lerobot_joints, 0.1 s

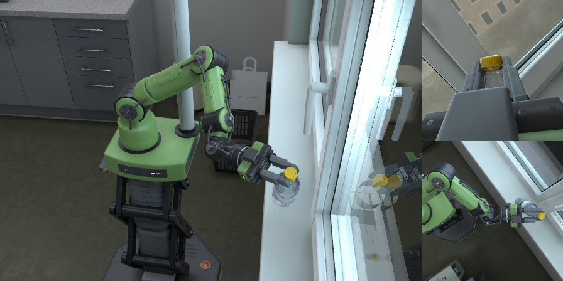R joints -89 51 -58 104 -10 -64 60, 380 520 1315, 51 84 17, 81 -40 -42, 30. Torso joints 348. Camera 1205 509 2093, -75 -16 -64, -19 98 -2
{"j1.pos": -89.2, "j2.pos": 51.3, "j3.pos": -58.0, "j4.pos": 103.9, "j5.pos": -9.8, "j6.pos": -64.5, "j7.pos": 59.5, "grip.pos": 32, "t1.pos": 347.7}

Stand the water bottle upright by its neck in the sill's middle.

{"j1.pos": -88.7, "j2.pos": 53.3, "j3.pos": -58.1, "j4.pos": 104.4, "j5.pos": -7.5, "j6.pos": -73.3, "j7.pos": 56.8, "grip.pos": 0, "t1.pos": 347.7}
